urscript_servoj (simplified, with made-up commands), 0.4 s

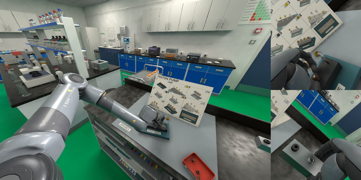R joints 44 122 -48 112 -84 48 -151, 491 -413 225, -2 -5 -100, 98 -20 -1, 35, tips 17 21 124, 26 72 125, 6 72 125, -15 72 121. L joints 89 60 -111 119 29 -44 94, 566 56 62, 7 -3 -100, -95 31 -7, 9, tips 17 -29 108, 26 -64 109, 6 -44 75, -13 -40 66. Torso joints 606. Base. Camera 134 35 584, 78 34 -52, 40 -92 0
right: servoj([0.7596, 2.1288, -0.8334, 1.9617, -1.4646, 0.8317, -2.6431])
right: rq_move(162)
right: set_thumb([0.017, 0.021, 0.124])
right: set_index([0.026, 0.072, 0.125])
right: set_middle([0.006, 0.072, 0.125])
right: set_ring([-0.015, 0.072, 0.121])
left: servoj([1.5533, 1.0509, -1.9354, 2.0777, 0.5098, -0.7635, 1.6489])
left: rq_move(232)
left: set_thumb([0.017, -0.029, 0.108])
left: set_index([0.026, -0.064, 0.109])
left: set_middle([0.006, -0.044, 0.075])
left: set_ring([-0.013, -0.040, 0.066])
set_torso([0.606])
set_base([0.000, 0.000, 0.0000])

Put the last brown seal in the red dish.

right: servoj([0.7624, 2.1336, -0.8307, 1.9639, -1.4595, 0.8348, -2.6444])
right: rq_move(201)
right: set_thumb([0.024, 0.073, 0.097])
right: set_index([0.024, 0.041, 0.114])
right: set_middle([0.006, 0.053, 0.117])
right: set_ring([-0.016, 0.066, 0.120])
left: servoj([1.5524, 1.0537, -1.9354, 2.0804, 0.5069, -0.7637, 1.6501])
left: rq_move(253)
left: set_thumb([0.017, -0.033, 0.108])
left: set_index([0.025, -0.056, 0.109])
set_base([0.000, 0.000, 0.0002])
